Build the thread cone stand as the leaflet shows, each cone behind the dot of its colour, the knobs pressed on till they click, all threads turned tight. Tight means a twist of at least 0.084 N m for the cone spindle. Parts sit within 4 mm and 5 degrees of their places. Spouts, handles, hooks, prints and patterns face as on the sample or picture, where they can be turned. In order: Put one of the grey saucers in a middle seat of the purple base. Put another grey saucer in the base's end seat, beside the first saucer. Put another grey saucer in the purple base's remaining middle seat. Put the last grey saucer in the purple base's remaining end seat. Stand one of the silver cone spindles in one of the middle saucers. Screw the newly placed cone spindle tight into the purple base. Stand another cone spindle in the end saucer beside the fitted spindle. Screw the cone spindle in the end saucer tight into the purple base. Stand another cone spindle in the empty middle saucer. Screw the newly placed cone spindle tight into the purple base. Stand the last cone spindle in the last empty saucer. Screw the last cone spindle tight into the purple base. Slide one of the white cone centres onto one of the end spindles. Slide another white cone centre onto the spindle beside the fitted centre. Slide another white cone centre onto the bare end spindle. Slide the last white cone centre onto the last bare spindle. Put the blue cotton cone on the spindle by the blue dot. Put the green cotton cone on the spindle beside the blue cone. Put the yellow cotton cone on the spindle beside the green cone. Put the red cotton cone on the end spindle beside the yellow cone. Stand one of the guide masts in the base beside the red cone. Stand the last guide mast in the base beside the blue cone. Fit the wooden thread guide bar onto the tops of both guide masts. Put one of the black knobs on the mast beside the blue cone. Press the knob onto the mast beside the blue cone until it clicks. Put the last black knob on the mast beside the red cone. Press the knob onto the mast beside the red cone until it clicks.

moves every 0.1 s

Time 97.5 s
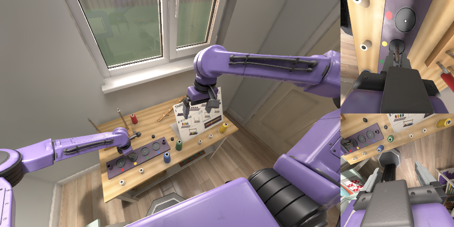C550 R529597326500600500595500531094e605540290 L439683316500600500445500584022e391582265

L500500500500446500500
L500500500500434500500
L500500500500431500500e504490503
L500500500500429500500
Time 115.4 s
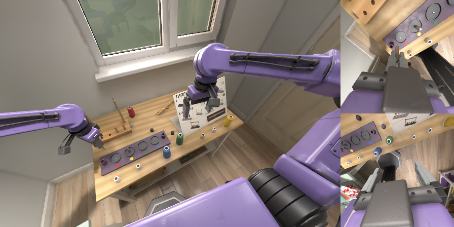C550 R529596326500600500595500531094e605540290 L417632307500600499595500470011e399527241

L504499500500456500500e523485506
L503499500500464500500e518489504
L503499500500472500500
L502500499500481500500
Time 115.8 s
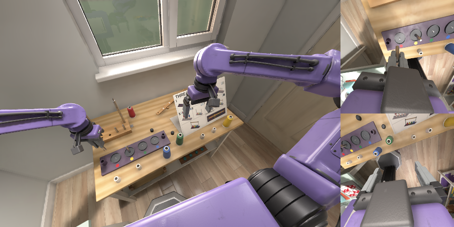C550 R529596326500600500595500531094e605540290 L418632307500600499599500511011e405523243

L501500500500485500500
L501502500500481500500
L502506500500473500500
L504512499500464500500
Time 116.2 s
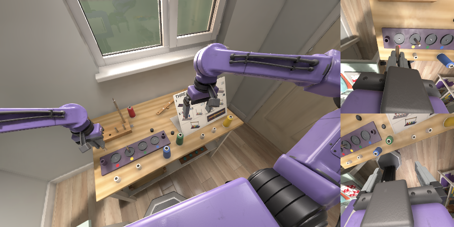C550 R529596326500600500595500531094e605540290 L418632307500600499595500530011e410522245

L505520499500458500500e523499517
L505529499500454500500e524504524
L504537500500453500500e524509529
L504542500500455500500e523514532
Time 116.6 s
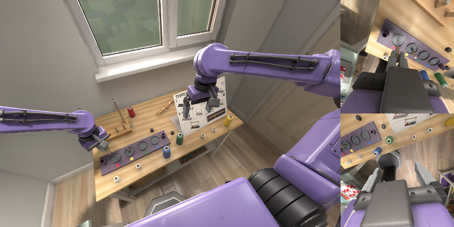C550 R529596326500600500595500531094e605540290 L420643306500600499563501578011e418522252

L503542500501459500500e520517531
L503535500501468500500e515516525
L502524499501477500500e510512518
R500500499 L501513499e506507510
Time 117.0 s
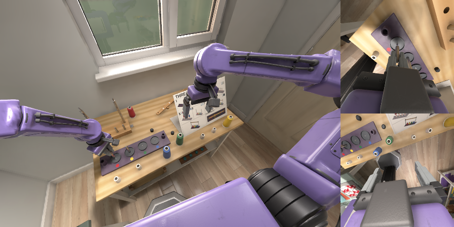C550 R529596326500600500595500531094e605540290 L421654306501600500531500595011e423528261

L501506499500494500500e503503504
Le501502501
L500500500
hold
hold
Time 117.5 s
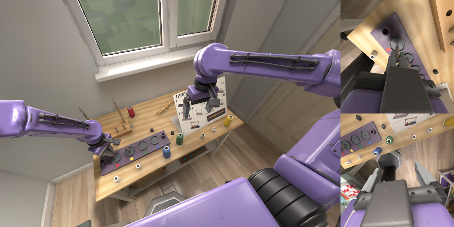C550 R529596326500600500595500531094e605540290 L421655306501600500528500596011e424528262

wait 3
L500503500
L500507500
L500511500
L500512500
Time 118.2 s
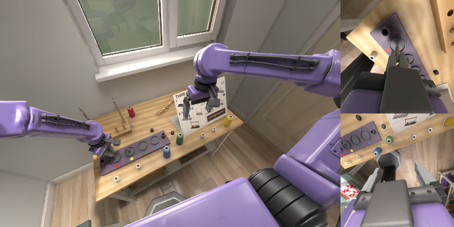C550 R529596326500600500595500531094e605540290 L421657306501600500528500596011e424529263

L500511500
L499509500
L500506499
hold
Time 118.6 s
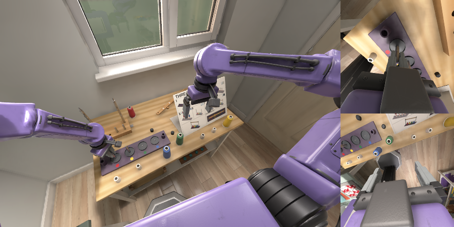C550 R529596326500600500595500531094e605540290 L421660306501600500528500596011e424532265

L500502500
hold
hold
L500502500500523501500
L500502500501546501500
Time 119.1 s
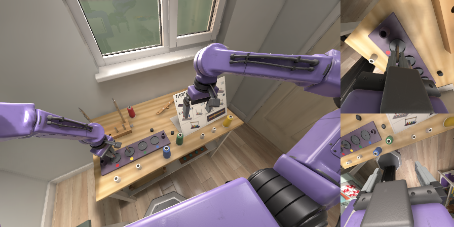C550 R529596326500600500595500531094e605540290 L421660306500600500540500592011e423532265

L500502500501563500500
L500502500500569500500e470506493
L500502500500571500500
L500502500500571500500
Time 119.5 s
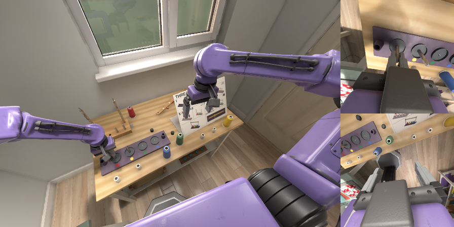C550 R529596326500600500595500531094e605540290 L421660306500600500588500547011e415533263

L500502500500571500500
L500502500500571500500e464515489
L500502500500571499500
L501502500500572499500
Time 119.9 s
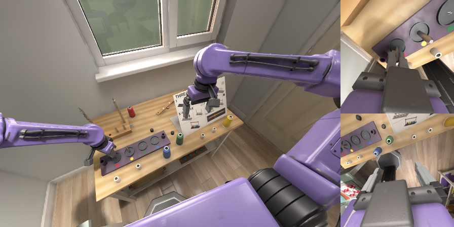C550 R529596326500600500595500531094e605540290 L421660306500600500591500458011e404537260

L501502500500571500500
L501502500500571500500
L501502500500571500500e471523489
L501502500500572500500
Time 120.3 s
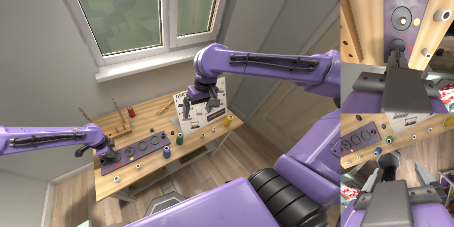C550 R529596326500600500595500531094e605540290 L421660306499600500531500405011e394544256

L501502500500572500500
L501502500500572500500e478523489
L501502499500571500500
L501502499500571499500
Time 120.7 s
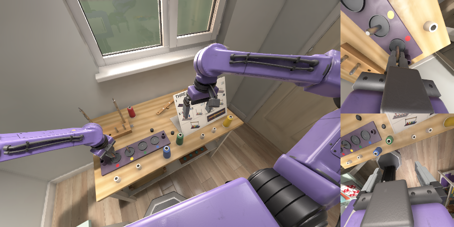C550 R529596326500600500595500531094e605540290 L421660306499600500452500412011e387551252

L501502499500571499500e485521492
L501502499500571500500
L501502499500571500500e487519492
L501502499500571500500
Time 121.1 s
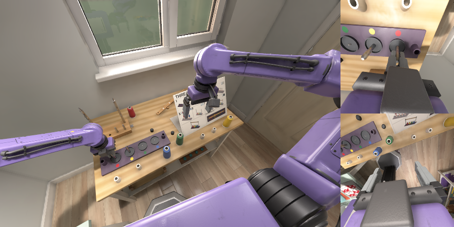C550 R529596326500600500595500531094e605540290 L421660306500600501403500475011e382557250

L501502499500571500500e490520494
L501502499500572500500
L501502499500572500500
L500502499500568500500e494516496
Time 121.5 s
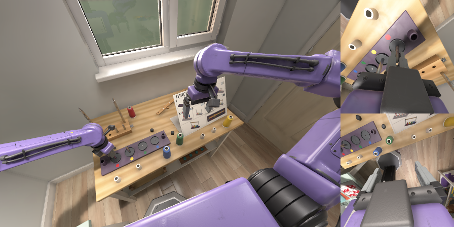C550 R529596326500600500595500531094e605540290 L421660306500600501416500554011e379562248

L500502499500549500500
hold
hold
hold
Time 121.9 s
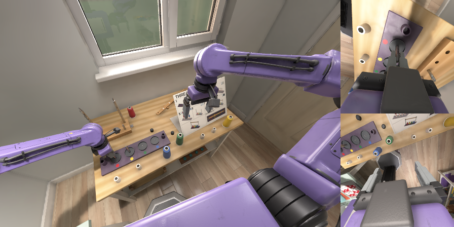C550 R529596326500600500595500531094e605540290 L421660306500600500437500578011e378565246

hold
hold
L500502499500500500511
hold
hold
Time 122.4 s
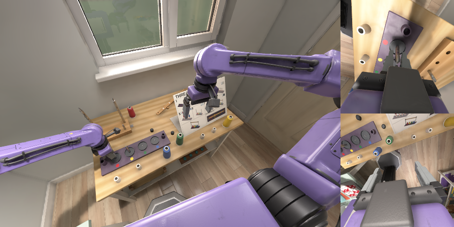C550 R529596326500600500595500531094e605540290 L421661306500600500437500578022e378565246

hold
L500499500500488500500
L500499500500467500500
L500500500500447500500e505489504
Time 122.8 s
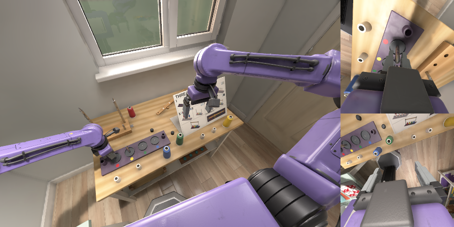C550 R529596326500600500595500531094e605540290 L421661306500600500428500569022e378564247

L500500500500435500500
L500500500499431500500e507487506
L500499500499430500500
L500500501500430500500e509486507
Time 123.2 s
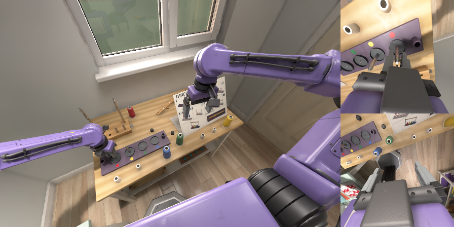C550 R529596326500600500595500531094e605540290 L421661306500600500400500500022e381559249

L500500500500430500500
L500500500500430500500
L500500500500430500500e512483507
L500500500500430500500
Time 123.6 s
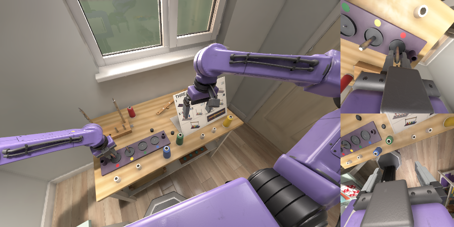C550 R529596326500600500595500531094e605540290 L421661306500600500432500427022e385554251

L500500500500430500500
L500499500500430500500e517481509
L500499500499430500500
L500500500499430500500
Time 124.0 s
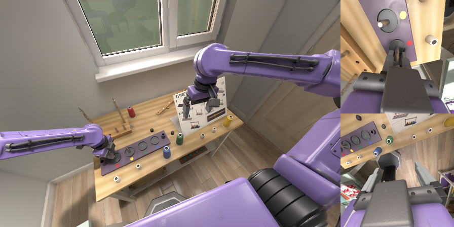C550 R529596326500600500595500531094e605540290 L421661306500600500506500400022e390547254

L500500500500429500500e523481511
L500500500500430500500
L500499500500430500500
L499500499500430500500
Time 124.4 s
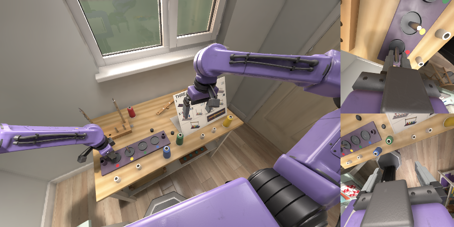C550 R529596326500600500595500531094e605540290 L421661306500600500577500436022e398541258

L499500500500430500500
L499500500500430500500e530486510
L500500500500430500500
L500499500500430500500
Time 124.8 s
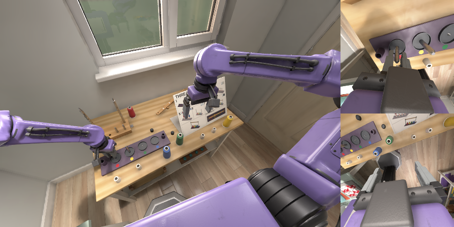C550 R529596326500600500595500531094e605540290 L421661306500600500599500512022e409535262

L500499500500430500500
L500500500500430500500
L500500500500430500500
L500500500500431500500e525496507
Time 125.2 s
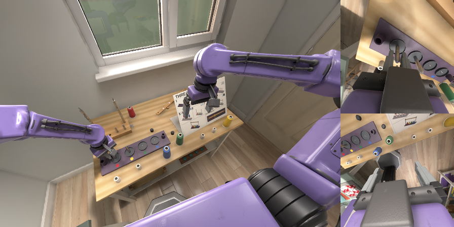C550 R529596326500600500595500531094e605540290 L421661306500600500559500581022e420533265

L500500500500431500500
L500500500500431500500
L499500500500430500500
L500500501500430500500
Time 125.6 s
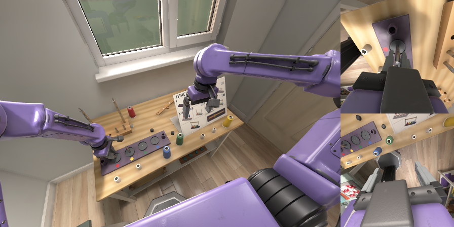C550 R529596326500600500595500531094e605540290 L421661306500600500482500598022e429532267

L500499501500430500500
L500500500501430500500
L500500500501430500500
L500500499500431500500
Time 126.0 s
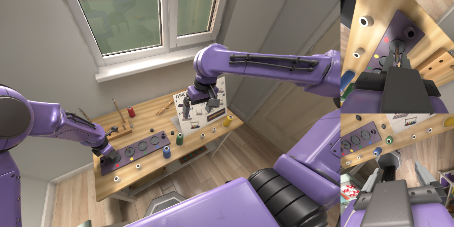C550 R529596326500600500595500531094e605540290 L421661306500600500416500554022e438533269

L500500500500431500500e523504503
L500500500500443500500
L500500500500464500500
hold
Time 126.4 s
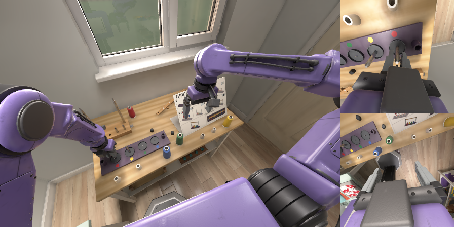C550 R529596326500600500595500531094e605540290 L421661306500600500401500489022e444534269

hold
hold
L500500500500500500500
L500500500500500500478
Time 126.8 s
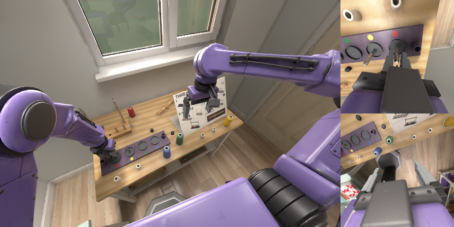C550 R529596326500600500595500531094e605540290 L421661306500600500401500485022e445534270

hold
L500500500
hold
L500500500500504500500
L500500500500523500500e488497498
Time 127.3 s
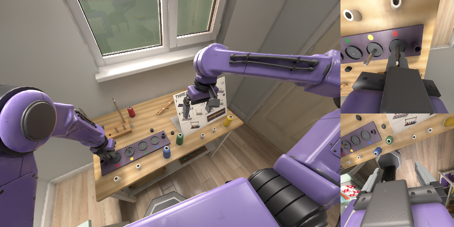C550 R529596326500600500595500531094e605540290 L421661306500600500401500486011e445534270

L500500500500544500500
L500500500500561500500
L500500500500567500500
L500500500500569500500
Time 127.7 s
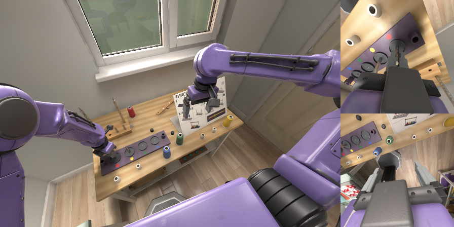C550 R529596326500600500595500531094e605540290 L421661306500600500410500544011e438532269

L500500500500570500500
L500500500500570500500
L500500500500570500500e471500494
L500500500500570500500
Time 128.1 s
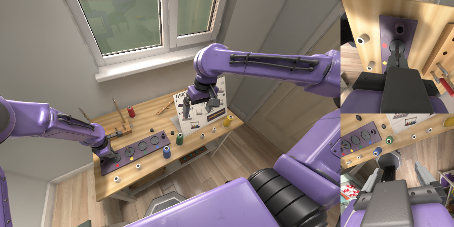C550 R529596326500600500595500531094e605540290 L421661306500600500470500595011e429532267

L500500500500570500500
L500500500500570500500
L500500500500569500500
L500500500500569500500e468506492
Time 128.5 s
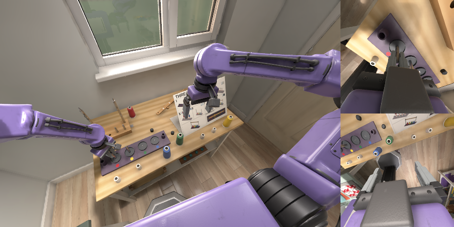C550 R529596326500600500595500531094e605540290 L421661306500600500549500587011e420532265

L500500500499570500500
L500500499499570500500
L500500499500570500500
L500500499500570500500
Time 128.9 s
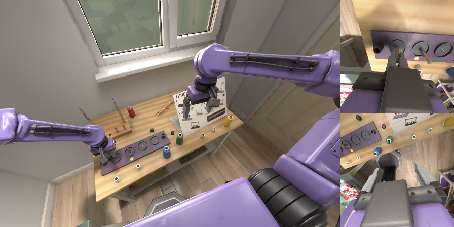C550 R529596326500600500595500531094e605540290 L421661306500600500594500534011e410535262

L500500499499570500500e465517488
L500500499499570500500
L500500499499569500500
L500500499500569500500
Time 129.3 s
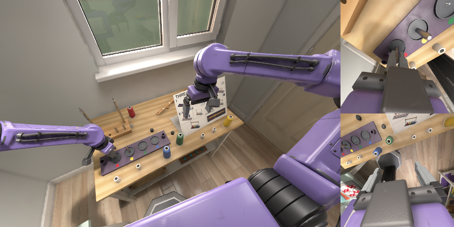C550 R529596326500600500595500531094e605540290 L421661306500600500584500446011e399540258

L500500499500569500500e472521489
L500500500500570500500
L500500500500570500500
L500500500500570500500e479522490
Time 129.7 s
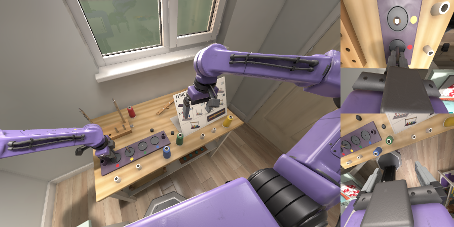C550 R529596326500600500595500531094e605540290 L421661306500600500519500402011e390548254

L500500500500570500500
L500500500500570500500
L500500500500570500500e485519491
L500500500500570500500
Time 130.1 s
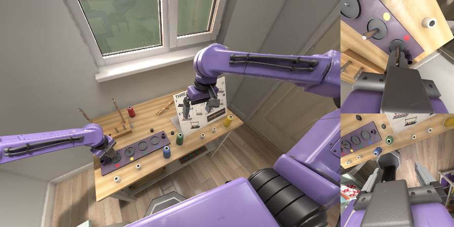C550 R529596326500600500595500531094e605540290 L421661306500600500442500419011e384554251

L500500500500570500500
L500500500500570500500e489517492
L500500500500570500500
L500500500500570500500
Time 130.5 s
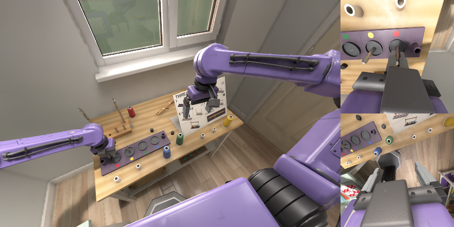C550 R529596326500600500595500531094e605540290 L421661306500600500401500486011e381560249

L500500500500570500500
L500500500500570500500e493516495
L500500500500567500500
L500500500500548500500
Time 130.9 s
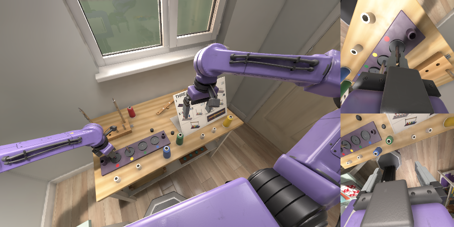C550 R529596326500600500595500531094e605540290 L421661306500600500422500562011e378565247

hold
L500500500500509500500
hold
hold
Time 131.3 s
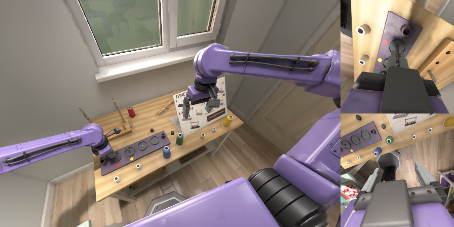C550 R529596326500600500595500531094e605540290 L421661306500600500438500578011e378566247

hold
L500500500500500500511
hold
hold
hold
